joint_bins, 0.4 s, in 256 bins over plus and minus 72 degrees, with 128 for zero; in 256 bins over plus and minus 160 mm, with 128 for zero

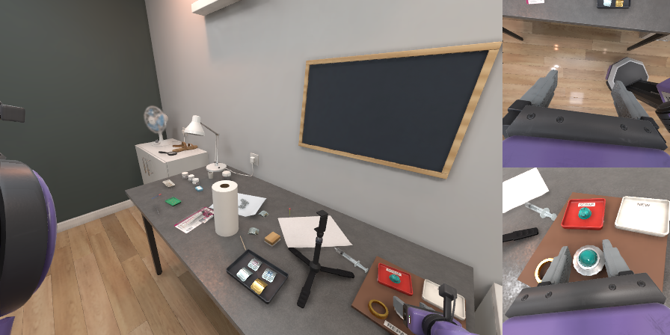R joints 81 74 78 113 -145 -51 -88, 608 -346 46, 82 -7 -56, -8 -100 0, 55. L joints 159 -15 -78 91 94 -131 119, 350 466 436, 32 -21 -92, -62 -78 -3, 94. Torso joints 624. Base. Camera 141 19 628, 91 19 -37, 21 -98 0

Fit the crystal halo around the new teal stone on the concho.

131 143 126 143 133 124 125 150 128 128 128 128 128 128 128 255 128 128 128 128
